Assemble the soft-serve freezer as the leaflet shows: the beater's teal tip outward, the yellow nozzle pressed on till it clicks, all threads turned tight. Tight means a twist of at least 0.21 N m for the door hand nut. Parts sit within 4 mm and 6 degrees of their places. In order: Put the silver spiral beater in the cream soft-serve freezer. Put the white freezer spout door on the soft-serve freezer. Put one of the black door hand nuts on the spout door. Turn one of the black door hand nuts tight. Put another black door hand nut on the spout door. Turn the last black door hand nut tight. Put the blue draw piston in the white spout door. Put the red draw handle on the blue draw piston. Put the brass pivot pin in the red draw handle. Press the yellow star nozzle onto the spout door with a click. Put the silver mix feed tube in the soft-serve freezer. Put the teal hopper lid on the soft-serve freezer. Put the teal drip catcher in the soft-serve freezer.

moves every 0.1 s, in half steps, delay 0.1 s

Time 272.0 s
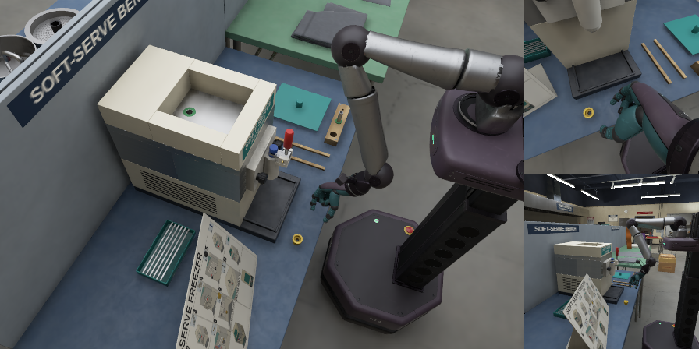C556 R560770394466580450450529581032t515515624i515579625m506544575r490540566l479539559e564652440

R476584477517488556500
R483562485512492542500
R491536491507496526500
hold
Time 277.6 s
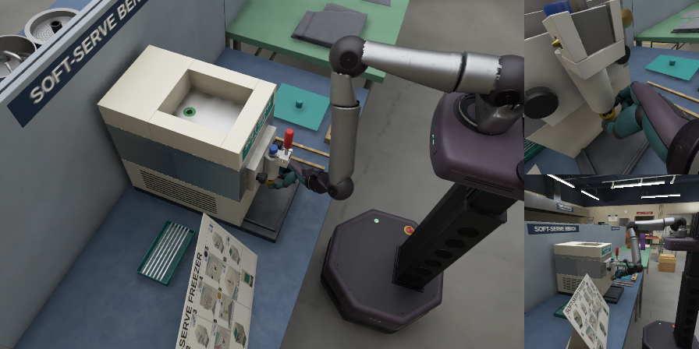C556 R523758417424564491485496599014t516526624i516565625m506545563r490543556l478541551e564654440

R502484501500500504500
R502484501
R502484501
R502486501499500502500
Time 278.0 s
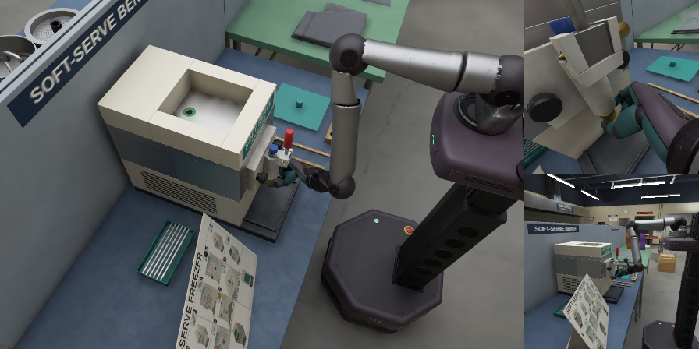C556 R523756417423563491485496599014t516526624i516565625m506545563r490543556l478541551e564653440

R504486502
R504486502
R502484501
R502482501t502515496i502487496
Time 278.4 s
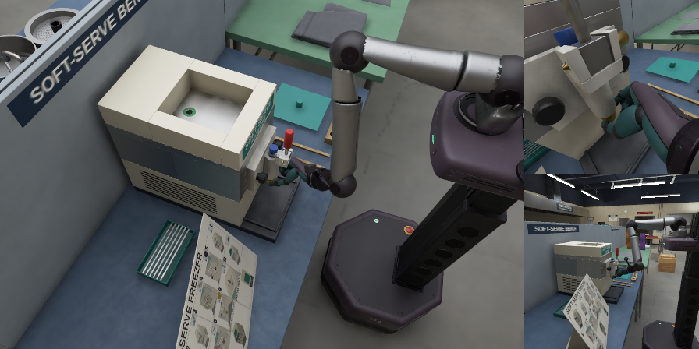C556 R523754417423563491485496599014t515526624i515565625m506545563r490543556l478541551e564651440

R502480501t503517495i502484495
R502480501t504520494i503481494
Rt506523493i504479493
Rt506525492i504476491
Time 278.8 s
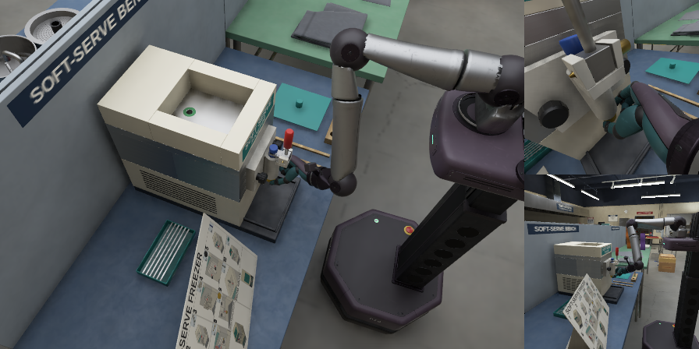C556 R523752417423563491485496599014t513527624i515565625m506545563r490543556l478541551e564650441

Rt506526491i504475490
hold
R504498502t507526491
hold
hold
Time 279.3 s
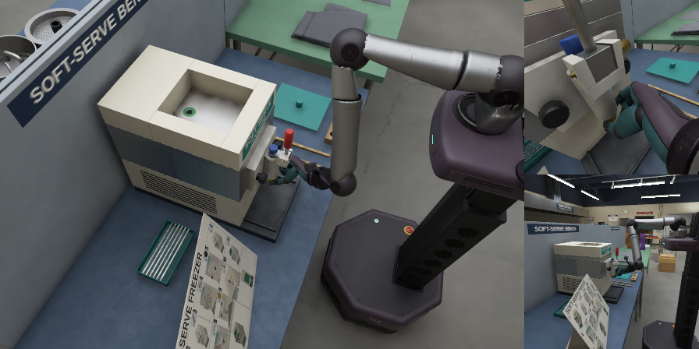C556 R522752417422562491485497599013t513527624i515565625m506545563r490543556l478541551e564650441

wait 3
R504500502
R504504502
R504508502
R503512499
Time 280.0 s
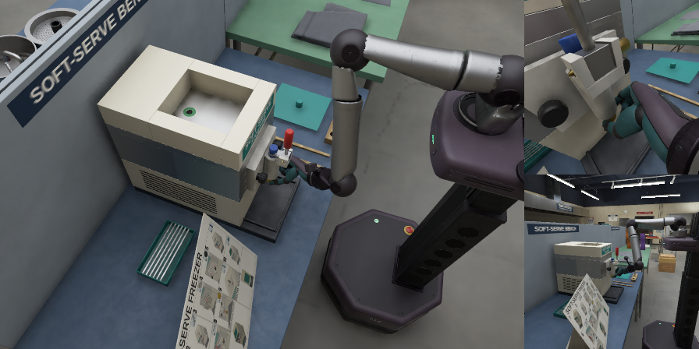C556 R523753417422562491485496599013t515527624i515565625m506545563r490543556l478541551e564650441

hold
hold
hold
hold
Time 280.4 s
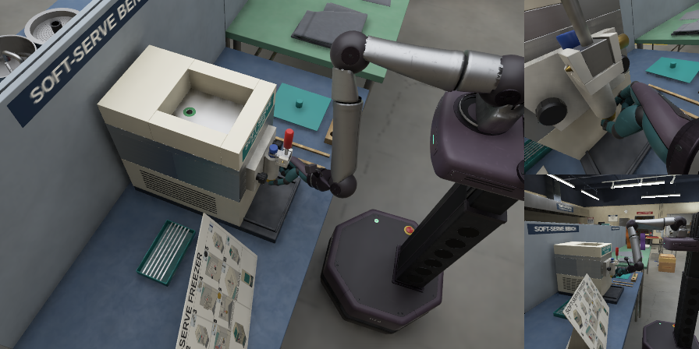C556 R523753417422562491485496599013t518527624i515565625m506545563r490543556l478541551e564651440

R502498501
R502490501
R502486501t500526491
R502486501
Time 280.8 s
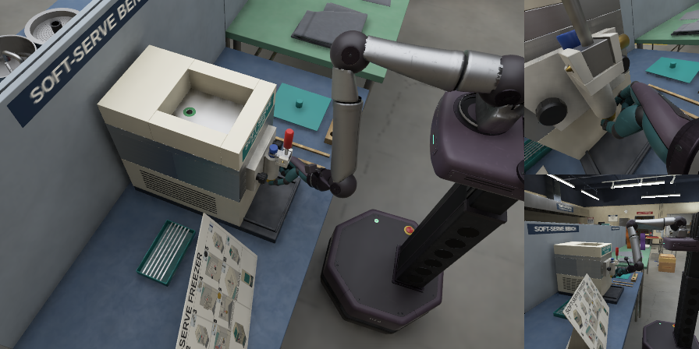C556 R523753417422562491485496599013t518527624i515565625m506545563r490543556l478541551e564651440

R504490502
R504498502t503519494i503481494
Rt502507498i501493498
R504500502499500502500t501499500i500501500
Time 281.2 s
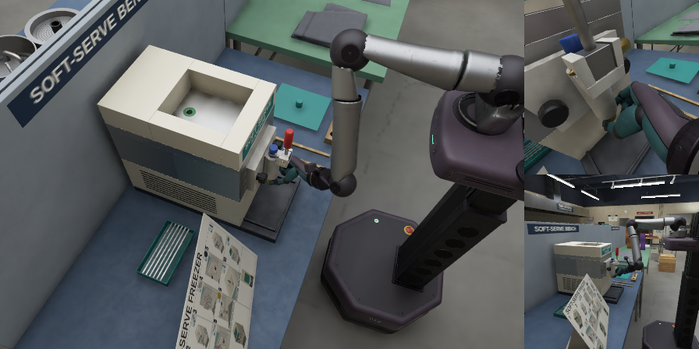C556 R523753417422562491486496599013t515527624i515565625m506545563r490543556l478541551e564650440

Rt501497500i500503500
Rt501495500i500505500
Rt500489500i500512500m500499505r500499504l500500503
Rt500490500m500499506l500499503
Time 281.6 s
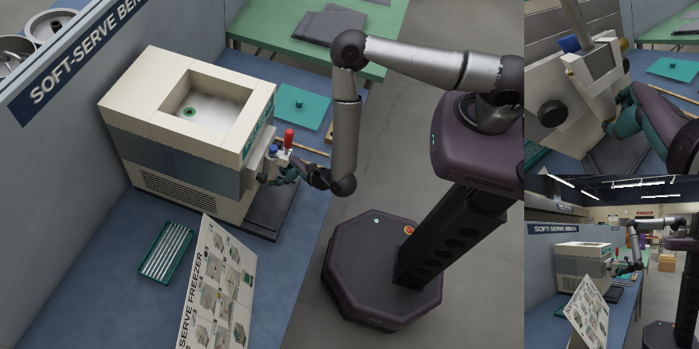C556 R523753417422562491486496599018t515524624i515568625m506545563r490543556l478541551e564650440

Rt500494500i500506500m500500507r500498507l501498506
R507498499t500499500m500500506r500499504l500499503
R530498502m500500505
R557500502r500500502l500500502
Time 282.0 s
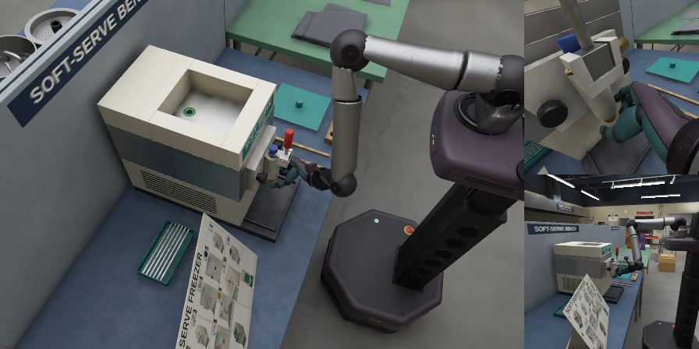C556 R523753417422562491486496599031t515515624i515578625m506544570r490541562l479540556e564650440

R583504495m500500502r500499503
R590506485r500500502
R568506485r500500502l500500502
hold
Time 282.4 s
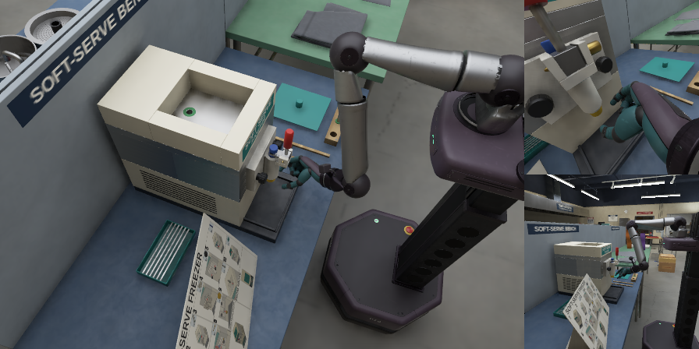C556 R534753416422562491485497599031t515515624i515578625m506544574r490540565l478540558e564653440

R514500498
Rl501499501
hold
hold
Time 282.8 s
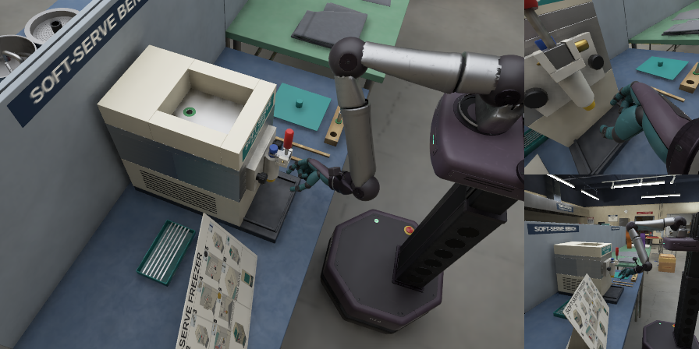C556 R538754415422562491486496599031t515515624i515578625m506544574r490540566l478539560e564655439

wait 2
Rt500497501i501504501m500500504
Rt500489502i503513502m499505523
Rt500480501i506521501m498528544
Rt500477498i506519499m497551544
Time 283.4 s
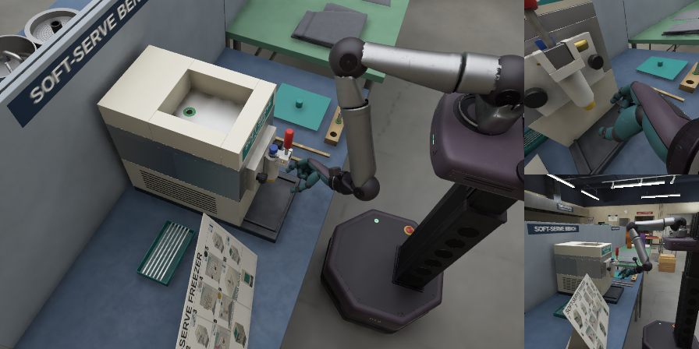C556 R538754415422562491486496599043t515508626i517587627m507545589r490540566l479539560e564655439

Rt500483497i506514497m500551527
Rm503535507
Rm503518500
Ri501504499
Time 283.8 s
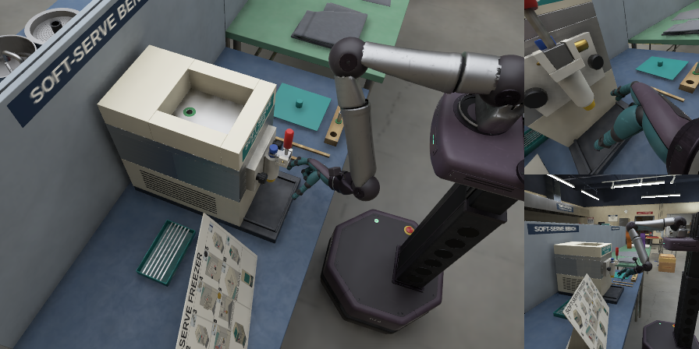C556 R538754415422562491486496599096t515488623i523602625m505600625r490540566l479539560e564655439

R505500507501498498500t500505501i501496500m500493500
R521502542504492484500t500512501i500489500m500488500
R544506581506484470500t500516501i500487500m500488500
R565506607508482462500t500513500i500489500m500488500
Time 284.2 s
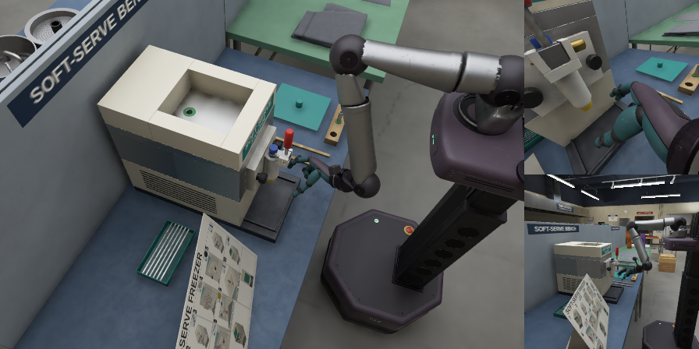C556 R540754418425565490483496598084t515496624i524595626m506595625r490540566l479539560e564654440

R580510612508484457500t500512500i500489500m500488500
R589510608509488460500t500513500i500488500m500488500
R594512602511492461500t500513500i500489500m500488500
R601512598512496463500t500511500i500489500m500489500
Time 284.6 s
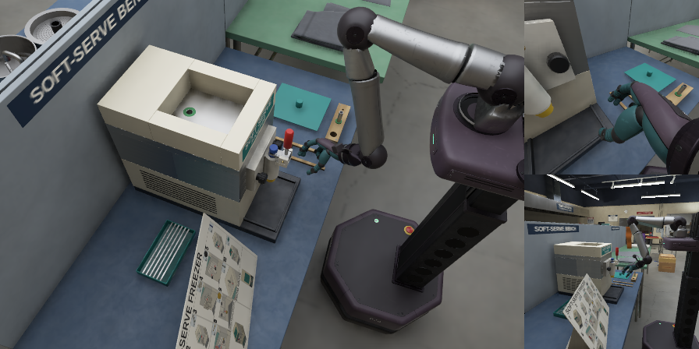C556 R553757436443581487473496596054t515512624i524580625m506581625r490540566l479539560e568643451

R596512589513498466500t500508500i500495500m500495500
R570508565509500478500t500502500i500496500m500496500
Rt500502500i500498500
Rt500505499i500495499m500496499r500500499l500500499
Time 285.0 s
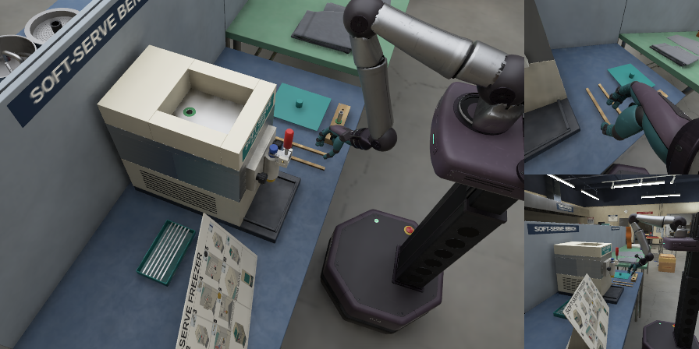C556 R567759450458590492471495596037t515521624i524573626m506573625r490540566l479539560e571638457

R505500503t500502500i500499500m500499500r499500500
R504500502501500498500r500500501
Rr500500501
Rt500499500
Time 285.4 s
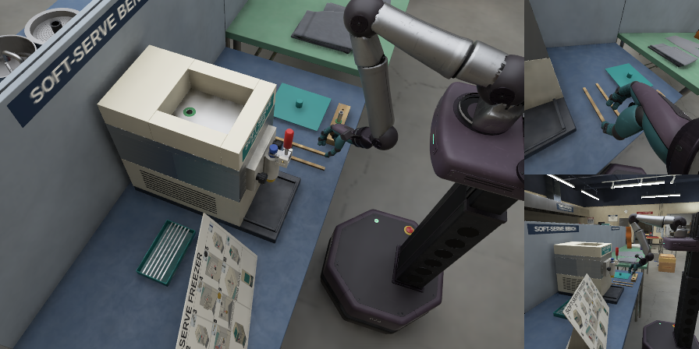C556 R568759451459591492471495596033t515523624i524571625m506571625r490540566l479539559e571638457

hold
R501498498 B503500495
B512501482
B525501464
B536501449
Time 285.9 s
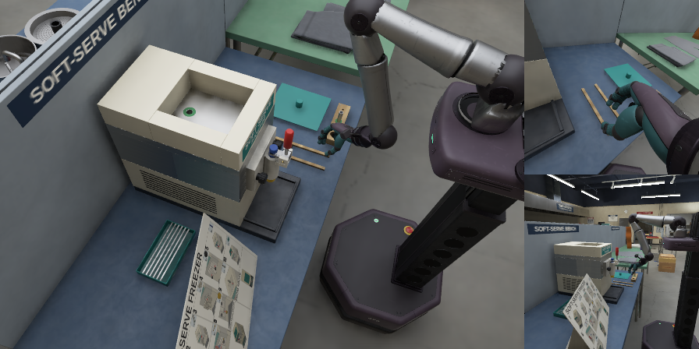C556 R568759453459591494473495596034t515522624i524571626m506571625r490540566l479539559e570638459

B542501441
B542501440
B537501446
B528501458
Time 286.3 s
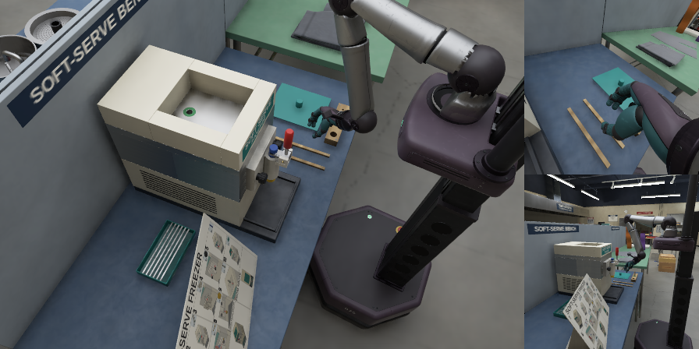C556 R559759474459591500490495599034t515522624i524571626m506571625r490540566l479539559e564638479

B516501475
hold
R505498498
hold
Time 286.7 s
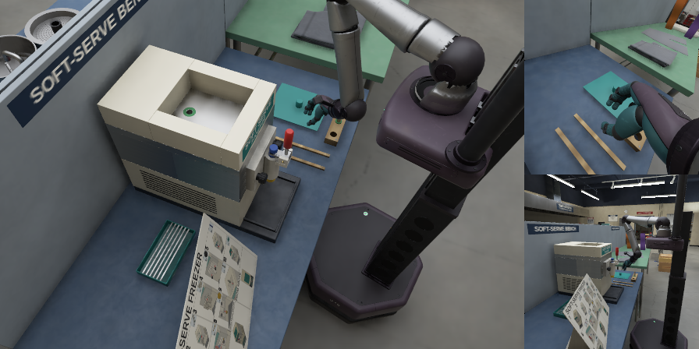C556 R557759485459591504498495600034t515522624i524571626m506571625r490540566l479539559e562638490

hold
hold
hold
hold
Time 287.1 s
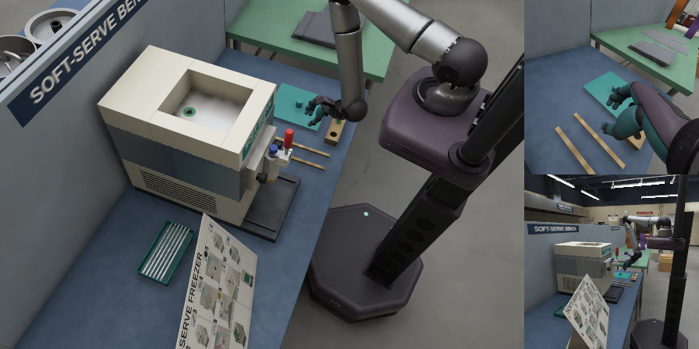C556 R558759484459591504498495600034t515522624i524571626m506571625r490540566l479539559e562638489

hold
R537504523500496487500
R571508550499494475500
R600512568498492463500
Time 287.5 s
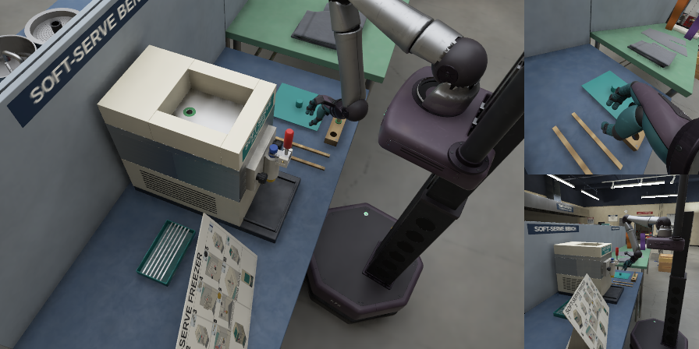C556 R560760486462593503496495600034t515522624i524571626m506571625r490540566l479539559e562637490

R610512576498490461500
R612514575498490459500
R608512575498490461500
R599512566498490463500
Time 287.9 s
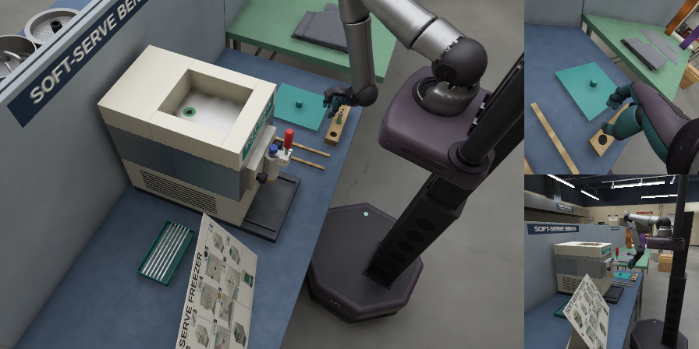C556 R578762499483599501490497599034t515522624i524571626m506571625r490540566l479539559e567633493

R582510555499492470500
R554506534499496479500
hold
hold
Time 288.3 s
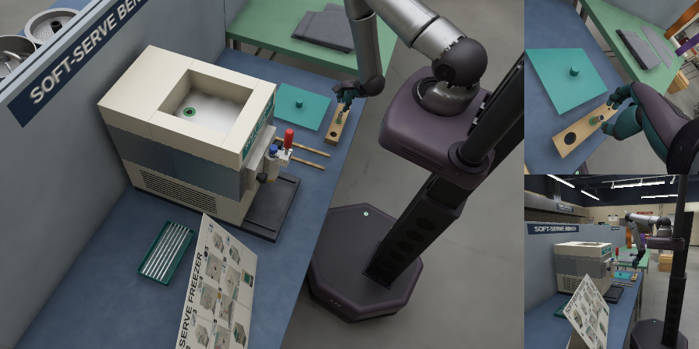C556 R592764507499600500486500599034t515522624i524571626m506571625r490540566l479539559e569632495

hold
R502500501
hold
R502510501
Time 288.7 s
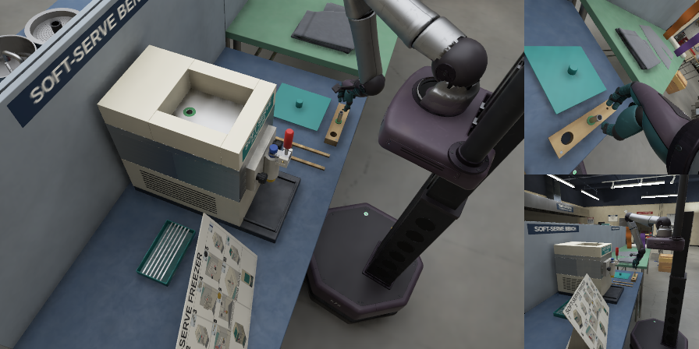C556 R592764508500600500486500599034t515522624i524571626m506571625r490540566l479539559e569632495

R501528498502498501500
R501544498
R501548498
R501546498
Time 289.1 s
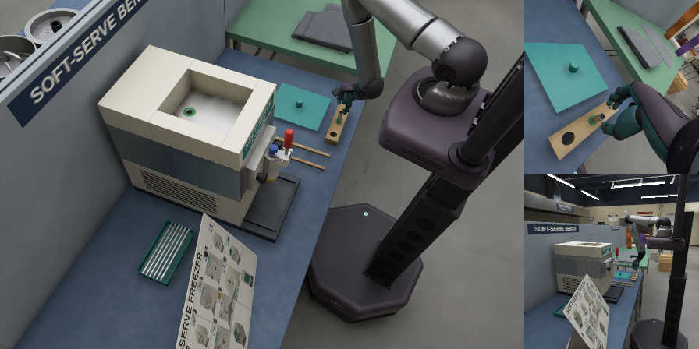C556 R592769508500600500485500599034t515522624i524571626m506571625r490540566l479539559e569636496

R501542498
R501534498t500505500i500495500m500495500
R501522498
R501512498i500494500m500495500
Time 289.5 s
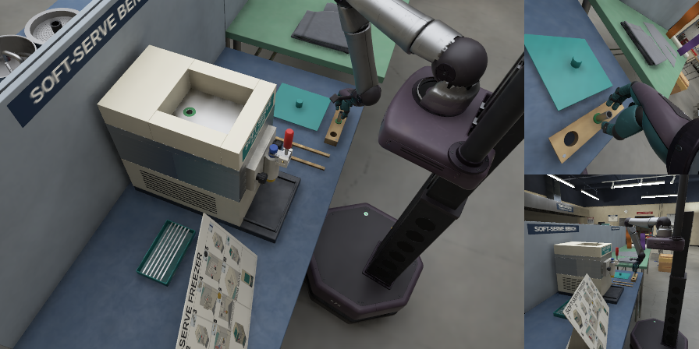C556 R592776508500600500485500599029t515524624i524569626m506569625r490540566l479539559e569644496

Rt500504500i500494500m500495500
Rt500504500i500494500m500495500
Ri500494500m500495500
Rt500504500i500494500m500495500
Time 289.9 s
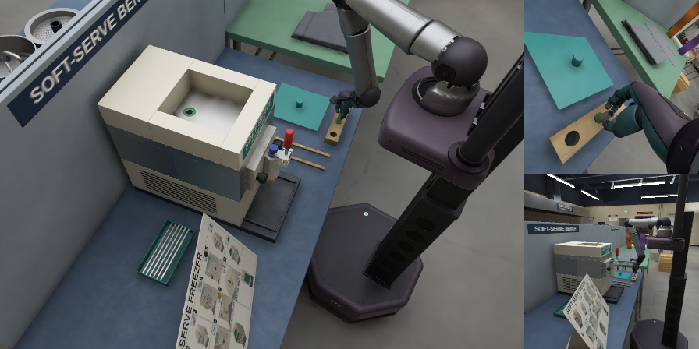C556 R592777508500600500485500599017t515530624i524561626m506562625r490540566l479539559e569645496

Rt500504500i500494500m500495500
Rt500504500i500494500m500495500
Rt500499500i500499499m500495500
Rm500495500
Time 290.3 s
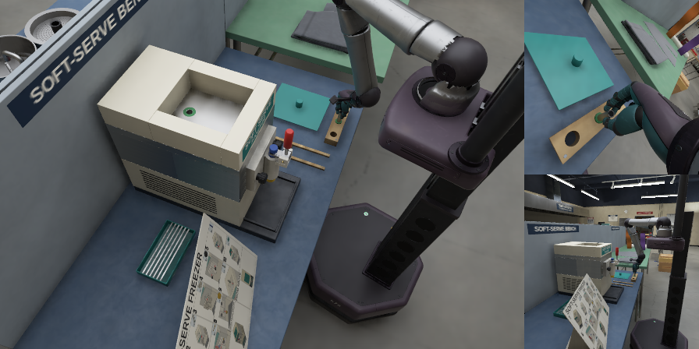C556 R592777508500600500485499599010t515532625i524556626m506557626r490540566l479539559e569645496

Rt500506499i499495499m500498499r500500499
Rt501514497i499492499m500498498r500500497l500501498
Rt501516496i498491498m500497497l501500497
Rm500495497r500500497l501501497
